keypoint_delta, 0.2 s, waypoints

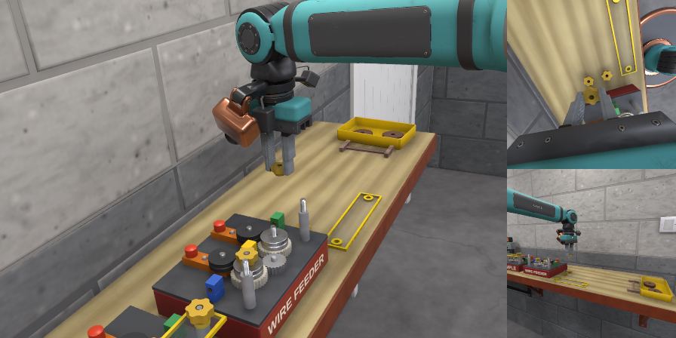R 14 343 746, 0 100 1, 81 1 -59, 26. Camera 1350, -4 42 91, 100 9 0

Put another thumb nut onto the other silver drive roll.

R480490380519500465481500535
